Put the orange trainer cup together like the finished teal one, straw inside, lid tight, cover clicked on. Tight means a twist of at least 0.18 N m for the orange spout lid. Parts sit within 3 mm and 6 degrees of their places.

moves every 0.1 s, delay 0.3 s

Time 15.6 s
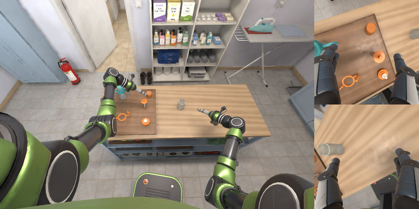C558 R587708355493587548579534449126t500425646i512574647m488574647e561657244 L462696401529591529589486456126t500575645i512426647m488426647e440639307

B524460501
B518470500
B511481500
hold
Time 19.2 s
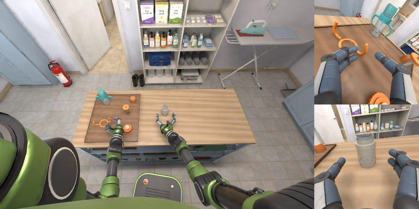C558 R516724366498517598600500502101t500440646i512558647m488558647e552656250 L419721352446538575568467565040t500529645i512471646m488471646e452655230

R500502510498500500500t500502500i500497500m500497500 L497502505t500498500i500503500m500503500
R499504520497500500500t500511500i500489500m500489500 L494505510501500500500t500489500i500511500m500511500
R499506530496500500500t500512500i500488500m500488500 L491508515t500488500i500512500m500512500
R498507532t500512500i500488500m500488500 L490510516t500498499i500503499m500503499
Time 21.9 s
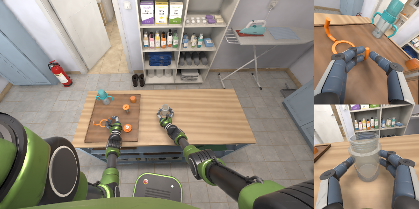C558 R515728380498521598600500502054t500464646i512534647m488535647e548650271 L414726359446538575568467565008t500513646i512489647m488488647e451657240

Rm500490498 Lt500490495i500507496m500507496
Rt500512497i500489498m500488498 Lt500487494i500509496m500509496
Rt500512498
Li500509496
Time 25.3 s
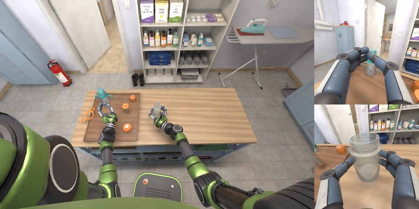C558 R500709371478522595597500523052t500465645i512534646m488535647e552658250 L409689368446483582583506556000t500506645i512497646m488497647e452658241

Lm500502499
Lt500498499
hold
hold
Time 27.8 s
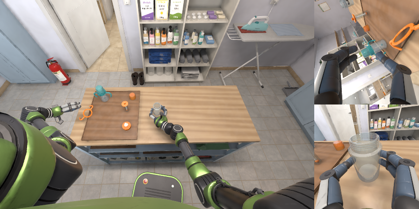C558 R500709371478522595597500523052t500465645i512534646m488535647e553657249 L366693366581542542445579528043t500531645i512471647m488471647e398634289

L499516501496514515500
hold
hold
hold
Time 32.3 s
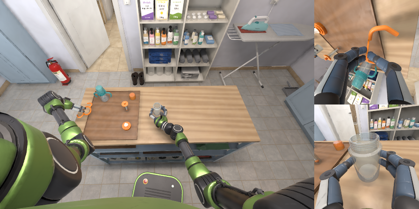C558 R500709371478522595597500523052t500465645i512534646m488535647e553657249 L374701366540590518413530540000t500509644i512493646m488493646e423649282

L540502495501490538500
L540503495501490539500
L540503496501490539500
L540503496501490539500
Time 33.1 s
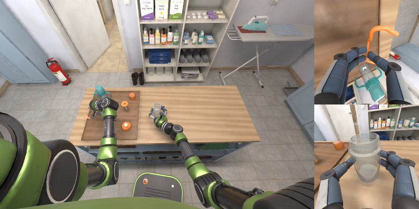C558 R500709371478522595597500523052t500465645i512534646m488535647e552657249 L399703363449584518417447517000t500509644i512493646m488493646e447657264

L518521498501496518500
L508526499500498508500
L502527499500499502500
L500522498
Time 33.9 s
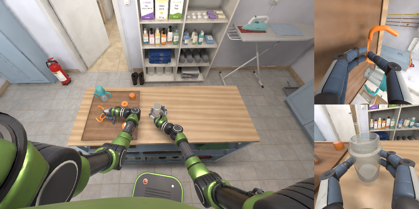C558 R500709371478522595597500523052t500465645i512534646m488535647e552657249 L409716362420558513443419510000t500509644i512493646m488493646e452653279

hold
L500500499
L499500500
L499500500
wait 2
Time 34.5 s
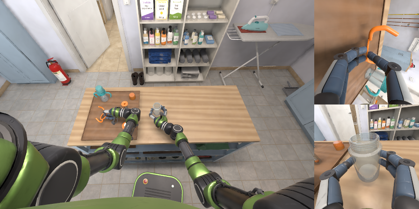C558 R500709371478522595597500523052t500465645i512534646m488535647e552657249 L408716362420559513442419510000t500509644i512493646m488493646e452653279

Lt500493498i500506498m500506498
L501498498t500498499i500502499m500502499
L502497498t500501500i500499500m500499500
Lt500502500i500498500m500498500
L502497499t500503500i500497500m500497500
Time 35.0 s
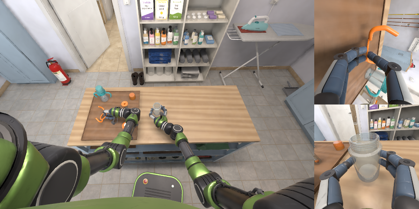C558 R500709371478522595597500523052t500465645i512534646m488535647e552657249 L408716362420559513442419510000t500509644i512493646m488493646e452653280

L503495499t500504500i500496500m500496500
L509488498t500513500i500487500m500487500
L515480497t500513500i500485500m500486500
L521472495m500488500
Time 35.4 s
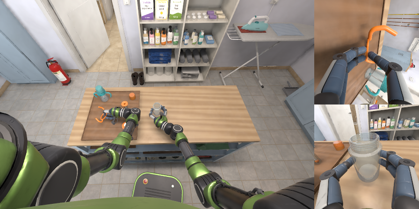C558 R500709371478522595597500523052t500465645i512534646m488535647e552657249 L409716362420559513442419510005t500512645i512490646m488490646e452653279

L523470495t500505500
L517477496t500502501
hold
hold
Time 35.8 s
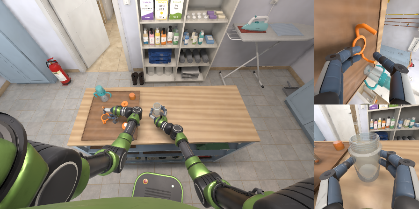C558 R500709371478522595597500523052t500465645i512534646m488535647e552657249 L414709361420559513442419510032t500525645i512476646m488476646e453655274

hold
hold
hold
Rt500518496i500485497m500483496 L500495494506496493500t500504500i500496500m500496500
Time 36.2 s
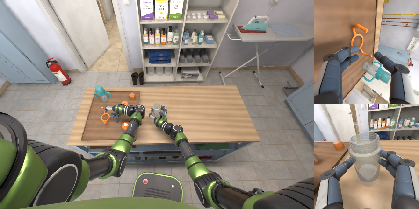C558 R500709371478522595597500523052t500465645i512534646m488535647e552657249 L417705361420559513442419510035t500527646i512475646m488475646e453655273

Rt500524494i500481496m500478495 L500490490513491484500
Rt500525493i500481496m500478494 L496485486521483474500
Ri500481496 L491483484525478468500
L485482483528473464500
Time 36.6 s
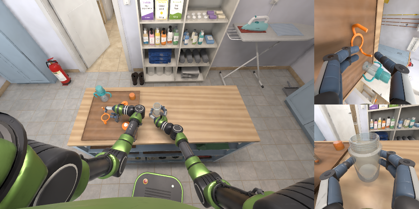C558 R500709371478522595597500523052t500465645i512534646m488535646e552657249 L417704360422561513439421506038t500528646i512473646m488473646e452656271

L481483483530470462500
L478485482530467461500
L476488481530465461500
L476493480528463460500
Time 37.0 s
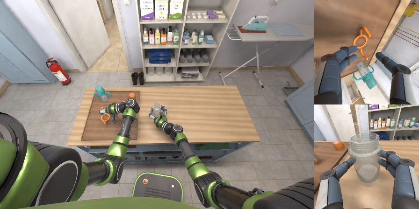C558 R500709371478522595597500523051t500466645i512533646m488534646e552657249 L415700356442580517419448473043t500530646i512471646m488471646e449657266

L477497478527462459500
L480502477525461459500
L484506476523460459500
L490509476520460458500
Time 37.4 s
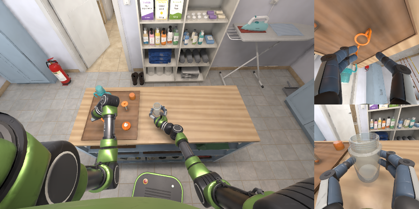C558 R500709371478522595597500523051t500466645i512533646m488534646e552657249 L408696350474591532428504431043t500530646i512471646m488471646e446657260

L495511478519460457500
L500511481517460456500
L503511484515461456500
L504511488513462455500
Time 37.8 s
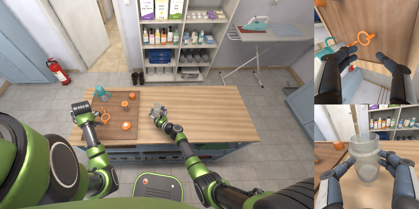C558 R500709371478522595597500523051t500466645i512533646m488534646e552657249 L402699342501584554489554417043t500530646i512471646m488471646e447658252

L505511491512463454500
L506511495511465453500
L506511498511467453500
L506511501510470454500
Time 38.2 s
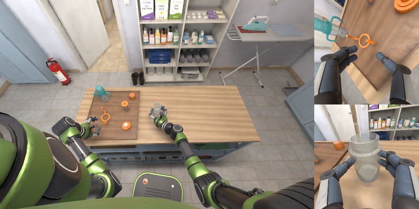C558 R500709372478522595597500523051t500466645i512533646m488534646e552657249 L403703337512569572556555438043t500531646i512471646m488471646e450658250

L506512503508474456500
L506511504506480463500
L505509505505485472500
L503506503503491483500
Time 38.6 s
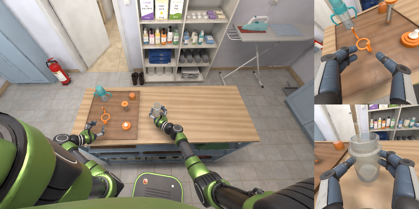C558 R500709372478522595597500523051t500466645i512533646m488534646e552657249 L405706337515551585595517473043t500530646i512471646m488471646e451658249

hold
hold
hold
hold
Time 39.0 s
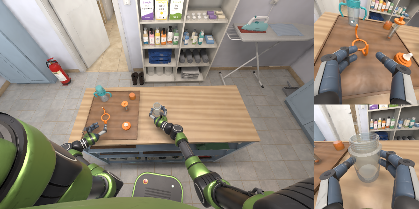C558 R500709372478522595597500523051t500466645i512533646m488534646e552657249 L406710339515542590599486490043t500530646i512471646m488471646e450658250

hold
L502499499
hold
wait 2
L502502504501500500500t500495500i500504500m500504500
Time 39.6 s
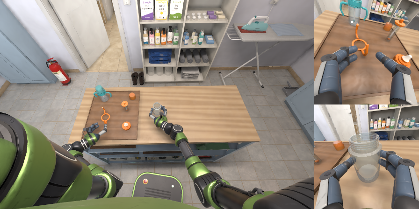C558 R500709372478522595597500523051t500466645i512533646m488534646e552657249 L406710339515542590598485490043t500530646i512471646m488471646e450658250

L504506510t500488500i500512500m500511500
L505510516m500511500
L505511518t500497499i500502500m500502500
L504510516500499500500t500493498i500505499m500505499
L503507512t500498500i500501500m500501500
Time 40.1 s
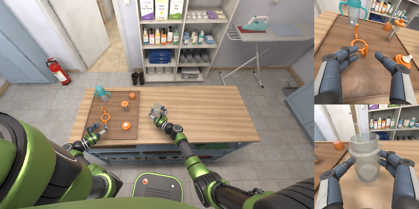C558 R500709372478522595597500523051t500466645i512533646m488534646e552657249 L407711341515541590598485490029t500523646i512477647m488477646e449658251

L502504506t500494499i500505499m500505499
Lt500492497i500507498m500506498
Lt500500501i500501500m500500501
Lt500504502i500499501m500499501
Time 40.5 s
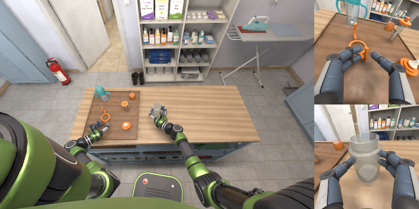C558 R500709371478522595597500523051t500466645i512533646m488534646e552657249 L408714347514541590598485491019t500517645i512482646m488481646e446658252

hold
hold
Lt500501500
Lt500494500i500505500m500504500
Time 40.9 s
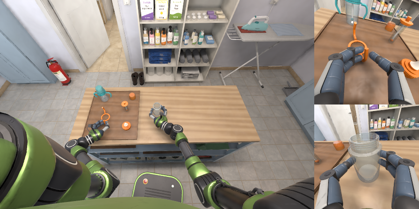C558 R500709371478522595597500523051t500466645i512533646m488534646e552657249 L408715347514541590598485491016t500516645i512484646m488483646e446658253

L499499498t500494500
Lt500494500i500505500m500504500
Lt500494500i500505500m500504500
Lt500494500i500505500m500504500
Lt500500499i500500499m500505500
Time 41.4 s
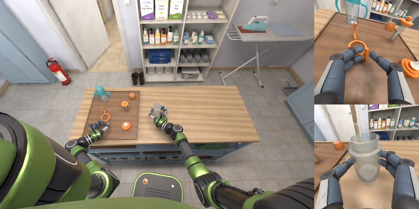C558 R500709371478522595597500523051t500466645i512533646m488534646e552657249 L408715347514541590598485491010t500513646i512487647m488486646e446658253

Lt500495497i500504498m500503499
Lt500490495i500507497m500506497
Lt500486494i500510496m500507496
Lm500508496
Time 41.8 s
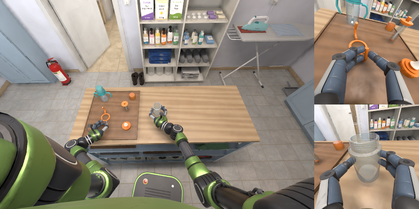C558 R500709372478522595597500523051t500466645i512533646m488534646e552657249 L408715347514541590598485491006t500511647i512488647m488488647e446658253

Lt500488495
Lt500489495i500510496
hold
hold
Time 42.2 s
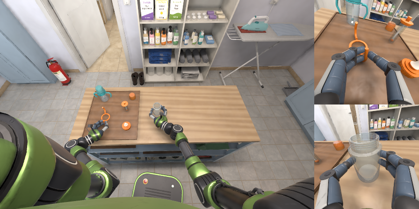C558 R500709372478522595597500523051t500466645i512533646m488534646e552657249 L408715347514541590598485491004t500510645i512489646m488488646e446658253

R499489498 L501484501503501502500
R496478496500498500500 L500469505507502505500
R487467489500494500500 L499455512517504511500
R478462482500490500500 L499450518526505517500
R469460475500487500500 L500448520533506522500
R464460472500486501500 L501446519535506524500
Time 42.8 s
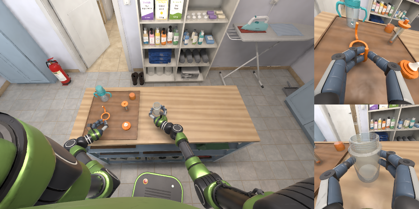C558 R499705371477523595597500524051t500466645i512533646m488534646e553657246 L408709348514537592599489489004t500510645i512489647m488488646e447658251

R462461471500485501500 L503447515536506524500
R461461471500484501500 L504447512536506524500
R461461471500483500500 L507448508537505524500
R461461471499483501500 L509449504537505524500
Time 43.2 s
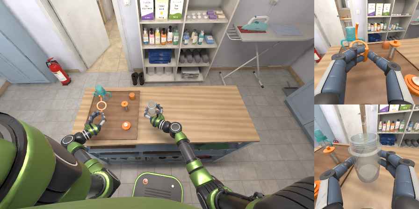C558 R488691363463523590593501538051t500466645i512533646m488534646e555658240 L407690356515505599597520484004t500510645i512489647m488488646e446658253

R461461471499484501500 L512451500537504524500
R462461471500484501500 L513453497536503524500
R461461471500484501500 L515455494536502524500
R462462471500484500500 L516457492537502524500
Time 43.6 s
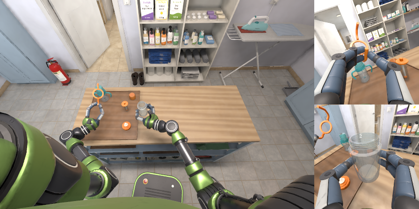C558 R475680354448523582585501553051t500466645i512533646m488534646e555658239 L409674359524473593587548492004t500509645i512489647m488488646e445658254

R463463472499484500500 L517462489537502524500
R466466474500485500500 L518466487537501524500
R472472479500488501500 L519470486537500524500
R479479484500491501500 L519472485537499524500
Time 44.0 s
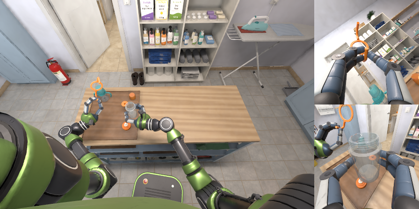C558 R460665343432524570572502569051t500466645i512533646m488534646e553658242 L415656357541443571567571519004t500509645i512489647m488488646e442658257

R489488490 L520476485537499524500
L520480484537498523500
R500498497500499500500 L520484485537497523500
L519488487537497523500
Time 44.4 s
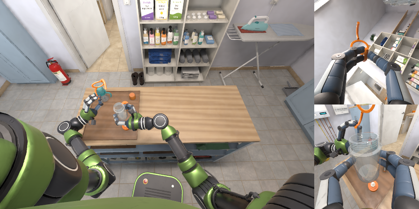C558 R450656336423523560562503579051t500466645i512533646m488534646e550657245 L422645351560432542546572551004t500509645i512489647m488488646e441657258

L519491489538496522500
L517496490537496521500
L515507492534495519500
L512518494528496516500
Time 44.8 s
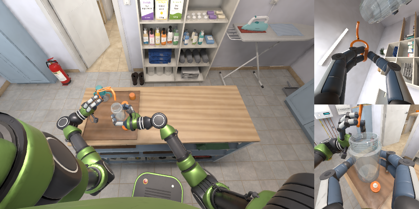C558 R449655335422524559561503579051t500466645i512533646m488534646e550657245 L429640346578439515526553581004t500509645i512489647m488488646e439657261

L508527495518497510500
L505529496
L502522497
hold
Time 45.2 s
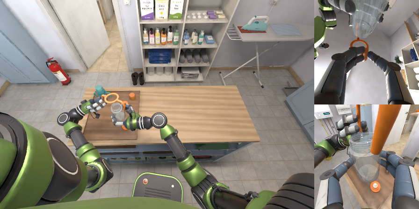C558 R449655335422524559561503579051t500466645i512533646m488534646e550657245 L434644344589454498513522597004t500509645i512489646m488488646e438657263

L501502498500500501500
hold
hold
L501499499
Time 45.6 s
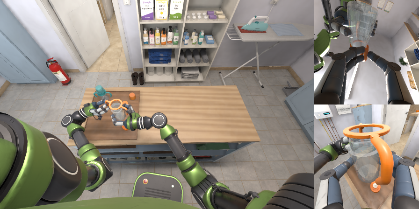C558 R449655335422524559561503579051t500466645i512533646m488534646e550657245 L434651343590456497512518598004t500509645i512489646m488488646e438657263

Lt500490496i500511496m500509496
hold
hold
R502499498
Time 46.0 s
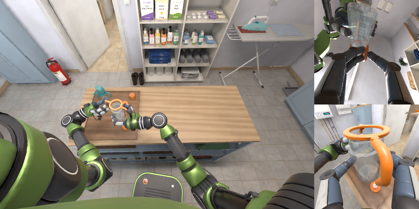C558 R449655335422524559561503579051t500466645i512533646m488534646e550657245 L434651343590457497512518598004t500509645i512489647m488488646e438657263

hold
hold
hold
L501500499501503499500
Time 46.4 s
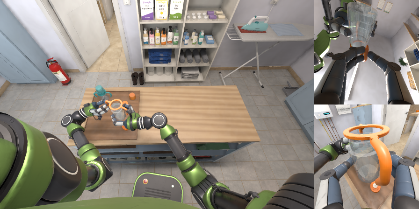C558 R449655335422524559561503579051t500466645i512533646m488534646e550657245 L434651343590457497512518598004t500510645i512489647m488488646e438657263

L501501499502505498500
L501502499502505498500
hold
L501501498500501500500
hold
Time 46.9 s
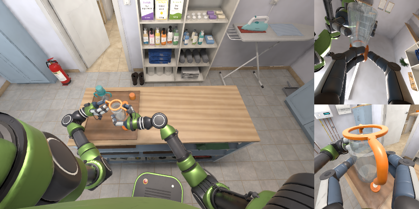C558 R449655335422524559561503579051t500466645i512533646m488534646e550657245 L434651343590456493516517597004t500510645i512489647m488488646e436656265

hold
hold
hold
hold
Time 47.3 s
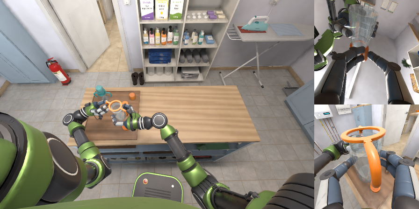C558 R449655335422524559561503579051t500466645i512533646m488534646e550657245 L434652343589456492517516597004t500510645i512489647m488488646e436656265

L502499499
L502500498499500500500
L502502497
L502505497
L501506498
L501506499
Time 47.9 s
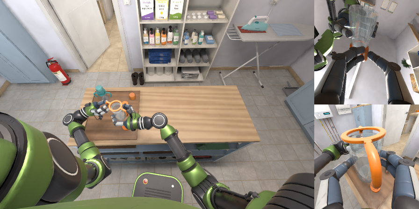C558 R449655335422524559561503579051t500466645i512533646m488534646e550657245 L435652343589456492517517597004t500510645i512489647m488488646e436656265

L501506499
L501506498
L501506498
L501505498
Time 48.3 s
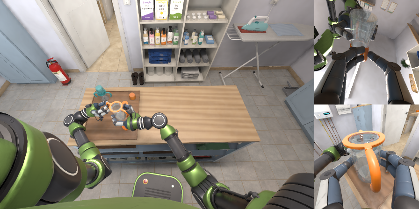C558 R449655335422524559561503579051t500466645i512533646m488534646e550657245 L435654342589455492517518597004t500510645i512489647m488488646e436656265

hold
hold
hold
Lt500491497i500510496m500508497
